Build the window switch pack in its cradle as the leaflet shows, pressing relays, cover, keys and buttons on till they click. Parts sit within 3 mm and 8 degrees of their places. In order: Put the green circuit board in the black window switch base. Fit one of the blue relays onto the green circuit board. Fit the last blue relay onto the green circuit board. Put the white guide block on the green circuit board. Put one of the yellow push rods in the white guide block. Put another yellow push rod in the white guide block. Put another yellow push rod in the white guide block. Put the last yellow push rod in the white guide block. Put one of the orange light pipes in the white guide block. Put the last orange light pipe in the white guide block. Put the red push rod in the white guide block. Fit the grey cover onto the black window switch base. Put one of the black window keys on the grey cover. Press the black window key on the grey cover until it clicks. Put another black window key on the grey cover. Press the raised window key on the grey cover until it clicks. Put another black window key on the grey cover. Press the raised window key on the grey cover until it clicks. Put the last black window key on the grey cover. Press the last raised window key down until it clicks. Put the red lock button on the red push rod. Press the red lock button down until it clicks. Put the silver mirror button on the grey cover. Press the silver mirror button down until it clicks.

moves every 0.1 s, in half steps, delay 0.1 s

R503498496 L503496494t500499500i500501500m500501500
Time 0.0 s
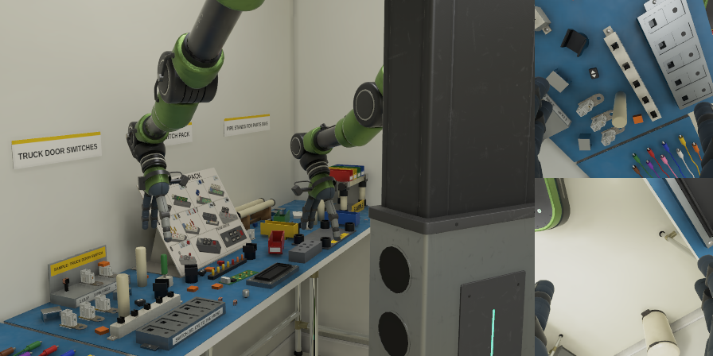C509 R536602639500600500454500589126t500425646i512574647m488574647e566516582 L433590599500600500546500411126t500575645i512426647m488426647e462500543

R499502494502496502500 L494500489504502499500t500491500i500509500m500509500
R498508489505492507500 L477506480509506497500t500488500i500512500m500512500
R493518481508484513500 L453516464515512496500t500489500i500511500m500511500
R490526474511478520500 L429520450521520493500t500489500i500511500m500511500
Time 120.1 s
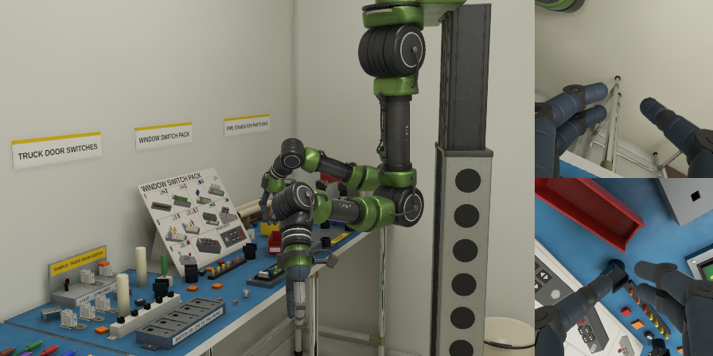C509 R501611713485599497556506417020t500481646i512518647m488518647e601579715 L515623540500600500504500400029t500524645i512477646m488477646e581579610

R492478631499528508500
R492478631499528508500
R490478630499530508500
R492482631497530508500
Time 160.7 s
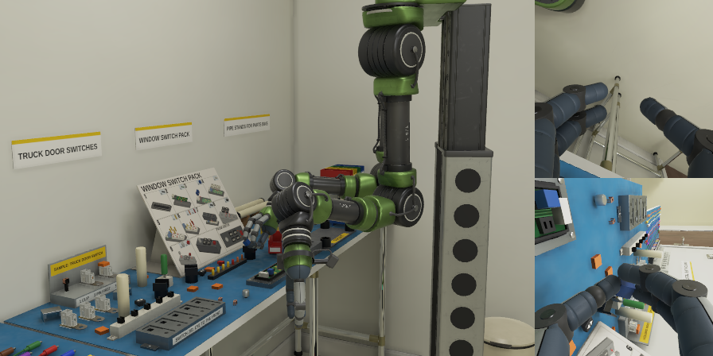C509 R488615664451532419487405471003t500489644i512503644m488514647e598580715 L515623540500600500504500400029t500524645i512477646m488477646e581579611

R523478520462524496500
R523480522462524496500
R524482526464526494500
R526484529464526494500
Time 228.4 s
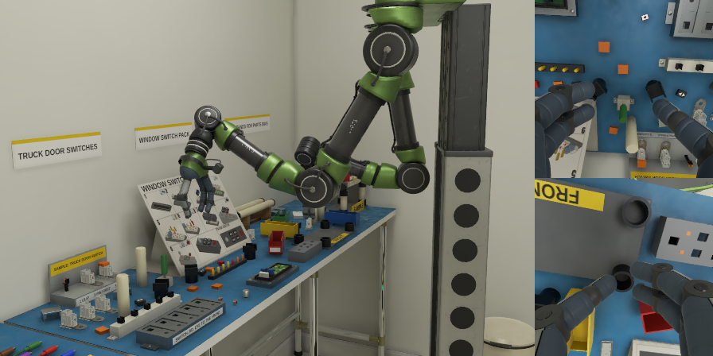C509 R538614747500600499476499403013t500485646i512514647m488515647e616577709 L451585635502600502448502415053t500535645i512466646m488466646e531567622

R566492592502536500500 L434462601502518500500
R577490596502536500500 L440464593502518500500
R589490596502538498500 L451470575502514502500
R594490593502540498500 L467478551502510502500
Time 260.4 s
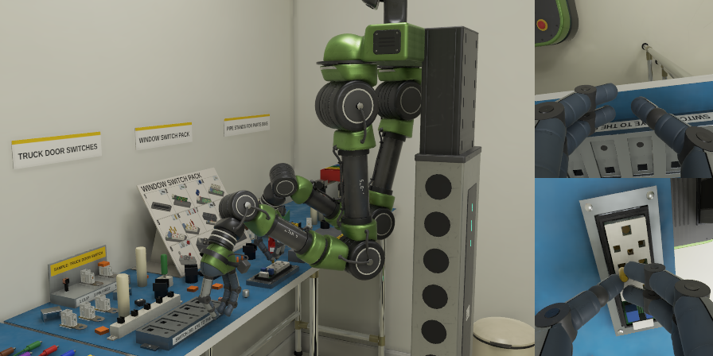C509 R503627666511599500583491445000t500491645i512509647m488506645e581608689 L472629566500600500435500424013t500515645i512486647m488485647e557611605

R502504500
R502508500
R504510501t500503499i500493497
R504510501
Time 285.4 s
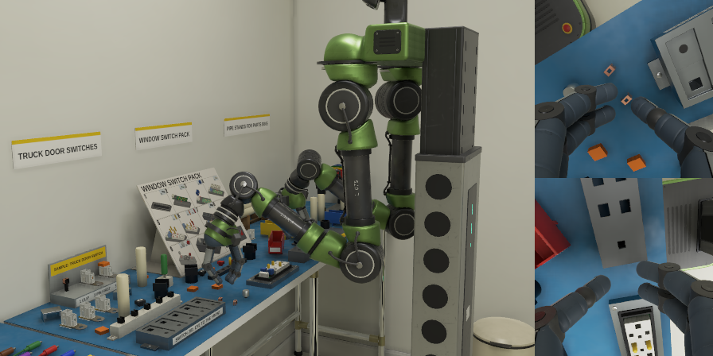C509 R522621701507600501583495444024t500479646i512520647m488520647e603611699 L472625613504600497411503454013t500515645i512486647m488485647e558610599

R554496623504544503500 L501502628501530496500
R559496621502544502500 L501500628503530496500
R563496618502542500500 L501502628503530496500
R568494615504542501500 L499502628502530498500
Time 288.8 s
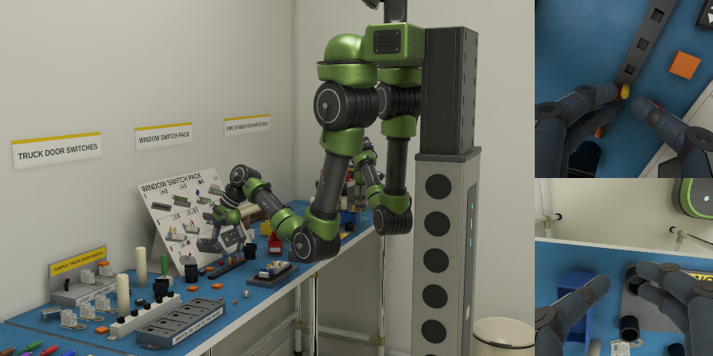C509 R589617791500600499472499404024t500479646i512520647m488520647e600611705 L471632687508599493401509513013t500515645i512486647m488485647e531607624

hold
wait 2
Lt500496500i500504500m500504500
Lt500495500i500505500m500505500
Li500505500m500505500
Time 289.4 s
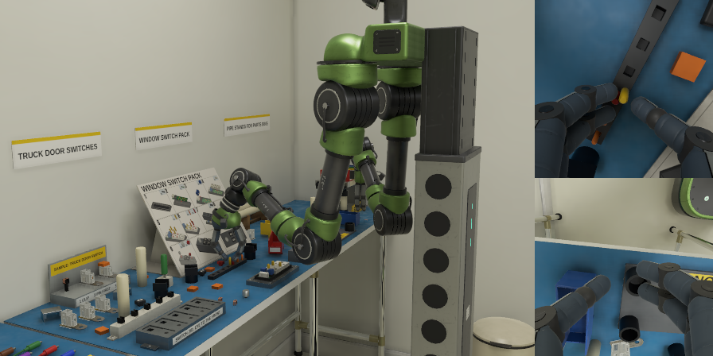C509 R589617791500600499472499404024t500479646i512520647m488520647e600611705 L471634687508599493401509513012t500515645i512486647m488486647e532607623

Lt500495500i500505500m500505500
Lt500495500i500505500m500505500
Lt500501500i500501500m500505500
Lt500498499i500503498m500501499
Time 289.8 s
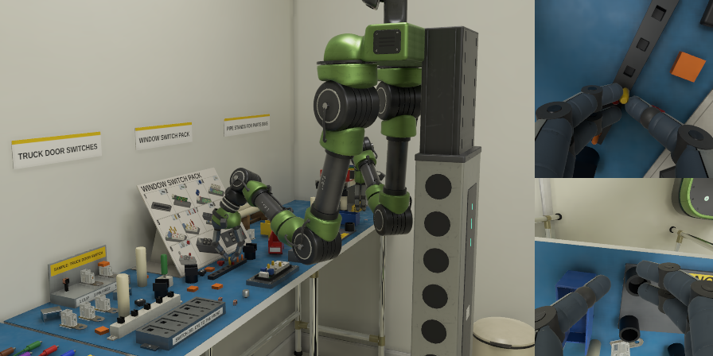C509 R589617791500600499472499404024t500479646i512520647m488520647e600611705 L471634687508599493401509513001t500510646i512491647m488492647e532607623

Lt500496498i500505498m500501499
L503498496i500504498
L503480496t500495498i500505498m500502499
L507460493500502500500
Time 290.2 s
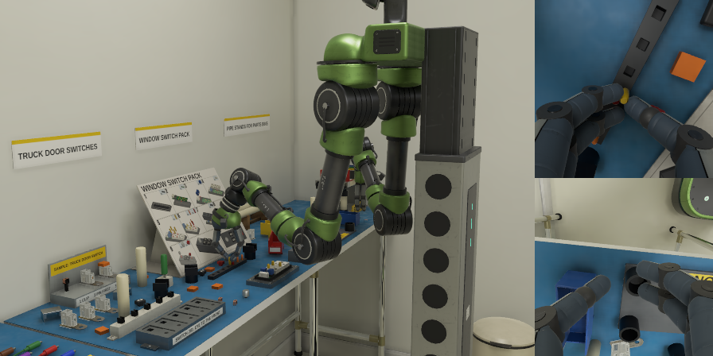C509 R589617791500600499472499404024t500479646i512520647m488520647e600611705 L471634687508599493401509513000t500509645i512491647m488494646e532607623

L521442483500508500500
L538436470500516500500
L561442453500522500500
R501498496 L575456440500528500500
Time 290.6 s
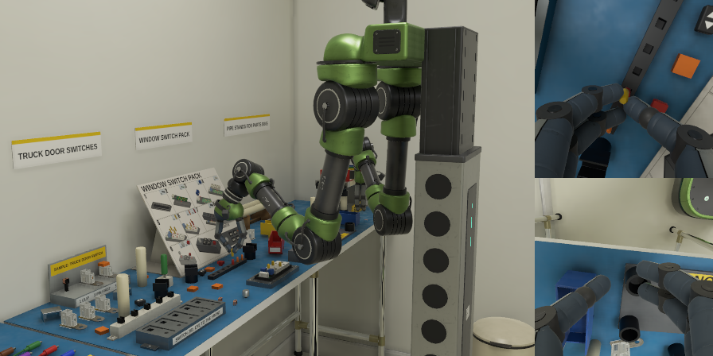C509 R589617791500600499472499404024t500479646i512520647m488520647e600611705 L474625684507599493402508517000t500508645i512491647m488496645e532607623

L587478431498534498500
L589496428498540498500
L591512428500544498500
L589518428500544500500
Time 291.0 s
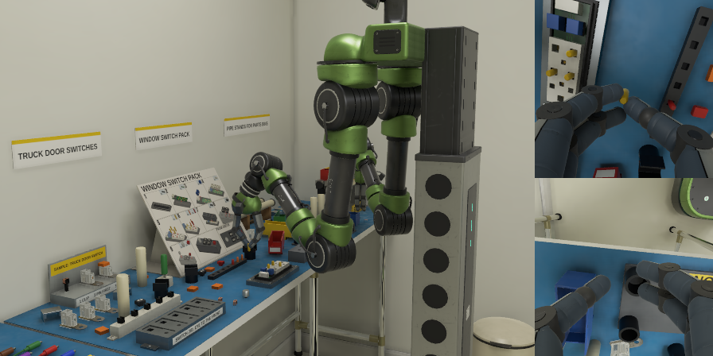C509 R589617790500600499472499404024t500479646i512520647m488520647e600611705 L486620675506599491406508533000t500508645i512491647m488496645e541610612

L577520438500536500500
L561520451500528500500
L542526467500516498500
L528528478
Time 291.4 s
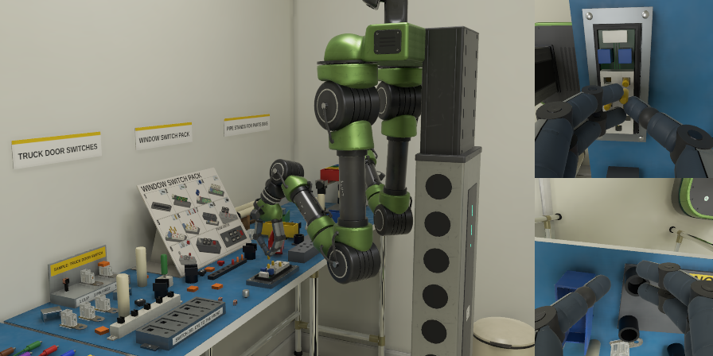C509 R589617790500600499472499404024t500479646i512520647m488520647e600611705 L501623663503599490417508556000t500508645i512491647m488496645e553611594

L516522489
hold
hold
hold
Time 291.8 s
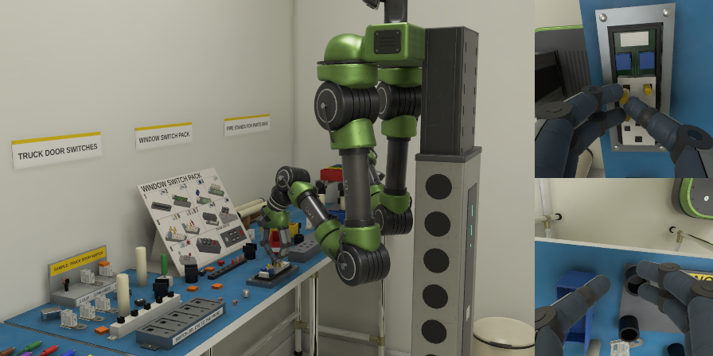C509 R589617790500600499472499404024t500479646i512520647m488520647e600611705 L506627659503599490420509560000t500508645i512491647m488496645e556610588

hold
L500502498500502500500
L500506498
L500508498
L500510498
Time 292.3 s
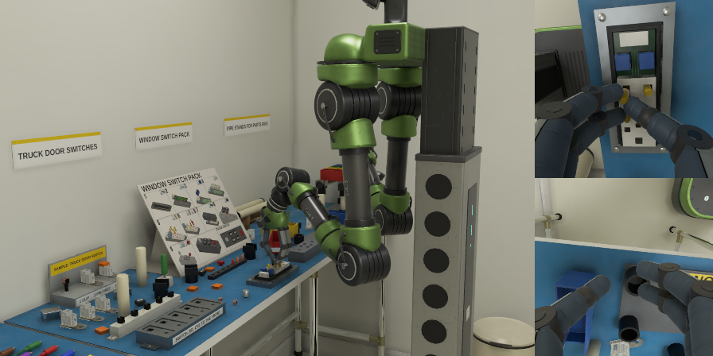C509 R589617790500600499472499404024t500479646i512520647m488520647e600611705 L506628659504599490421509560000t500508645i512491647m488496645e556610588

L502510498
L502510498
L502510498
L500510498
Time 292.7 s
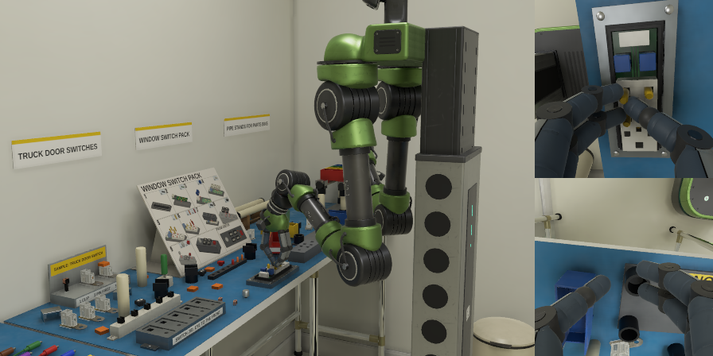C509 R589617790500600499472499404024t500479646i512520647m488520647e600611705 L506630659504599490421509561000t500508645i512491647m488496645e557609587

hold
hold
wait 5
Lt500498499
Lt500499500i500502499
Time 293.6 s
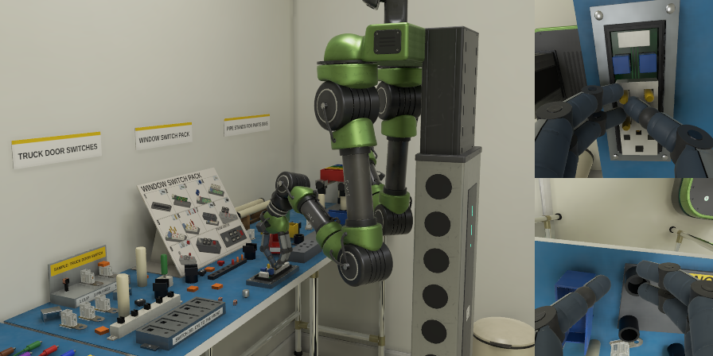C509 R589617790500600499472499404024t500479646i512520647m488520647e600611705 L506631659504599490421509561000t500508645i512491647m488496645e557609586

Lt500501500i500499500m500499500
Lt500502500i500498500m500498500
Lt500503500i500497500m500496500
Lt500504500i500496500m500495500
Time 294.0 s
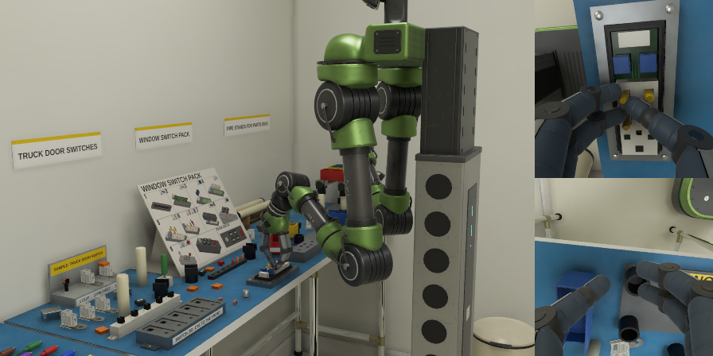C509 R589617790500600499472499404024t500479646i512520647m488520647e600611705 L506631659504599490421509561001t500510645i512489647m488495645e557609586

Lt500506500m500493501
Lt500506500m500494501
Lt500505500m500495501
Lt500504501
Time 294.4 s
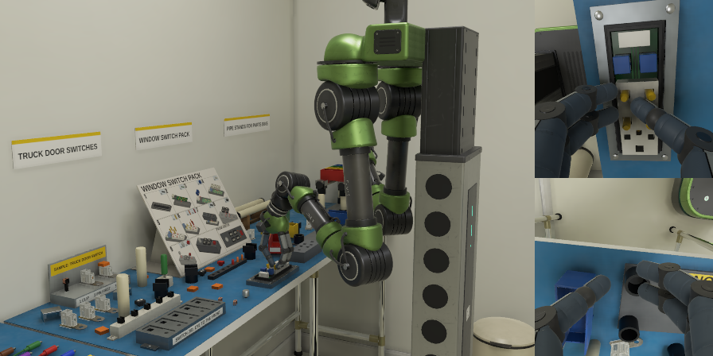C509 R589617790500600499472499404024t500479646i512520647m488520647e600611705 L506631659504599490421509561012t500515645i512486647m488488646e557609586

L500498500
L500484502i500500499
L494468509
L481460531500498502500t500499500
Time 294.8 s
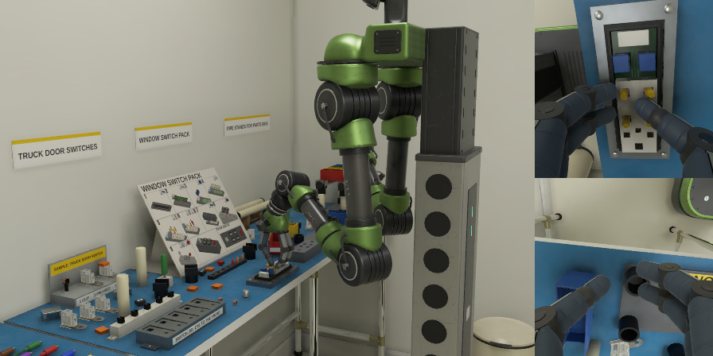C509 R589617790500600499472499404024t500479646i512520647m488520647e600611705 L506629660504599490421509561015t500518646i512486647m488486646e557609587

L464464557500496502500t500498500
L447478584
L437494599500494500500
L431506606498494500500
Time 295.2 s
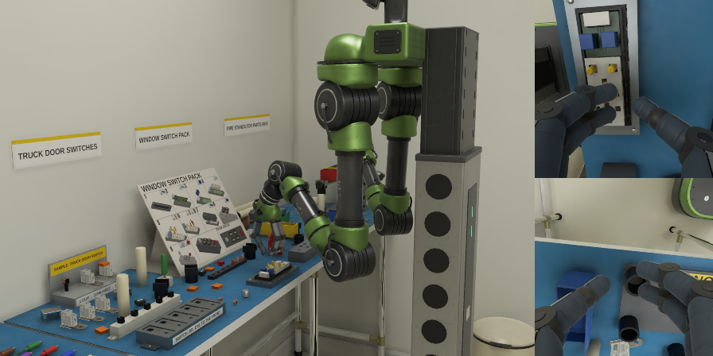C509 R589617790500600499472499404024t500479646i512520647m488520647e600611705 L499624671503599490420509559014t500517646i512486646m488486646e549611599

L431514606500494502500
L434518604500494502500
L439520597500494502500
L450516579
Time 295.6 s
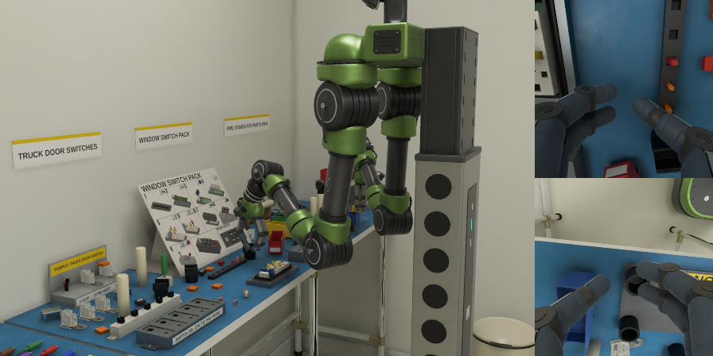C509 R589617790500600499472499404024t500479646i512520647m488520647e600611705 L486627690503599488417509556014t500516646i512486646m488486646e539609618

L464512557502496500500
L481506531
hold
L498500500
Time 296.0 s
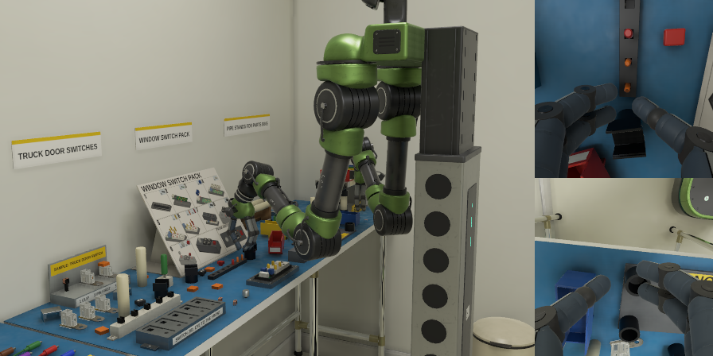C509 R589617791500600499472499404024t500479646i512520647m488520647e600611705 L480629700504599488416510554014t500516646i512486646m488486646e533606628

hold
hold
L501514496
L503526496
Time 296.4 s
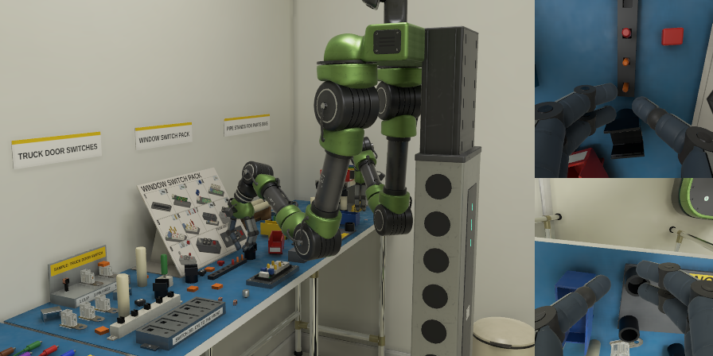C509 R589617790500600499472499404024t500479646i512520647m488520647e600611705 L480629700504599489416509554014t500516646i512486646m488486646e533606628

L503534496500500502500
L502532498
L500522498
hold
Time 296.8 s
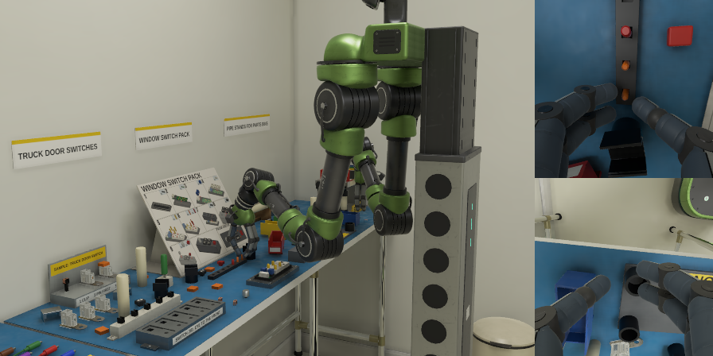C509 R589617790500600499472499404024t500479646i512520647m488520647e600611705 L480634700503599488416509554014t500516646i512486646m488486646e534607626

hold
hold
Lt500495499i500504500m500503500
Lm500504500
Lt500495500i500504500m500504500
